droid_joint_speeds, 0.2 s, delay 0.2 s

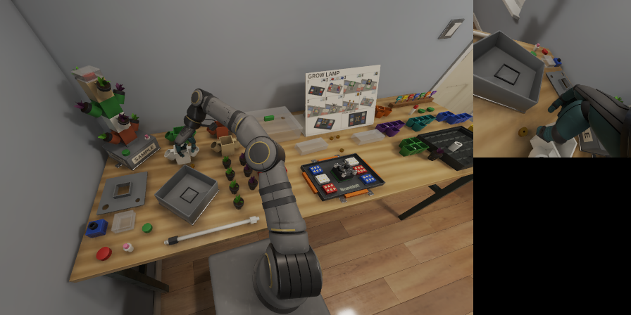R joints 11 60 58 48 -11 85 -84, 534 199 99, -1 0 -100, -35 94 0, 18, tips 13 18 104, 13 61 106, 6 37 63. Torso joints 453. Base. Camera 16 138 604, 65 -18 -74, -26 -96 0

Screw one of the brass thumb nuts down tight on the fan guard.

[0.05, 0.17, -0.09, 0.22, -0.04, -0.31, -0.14, 0.76, 0.000, 0.000, 0.000, 0.000, 0.000, 0.000, 0.000, 0.000, 0.000, 0.000, 0.000, 0.000, 0.00]
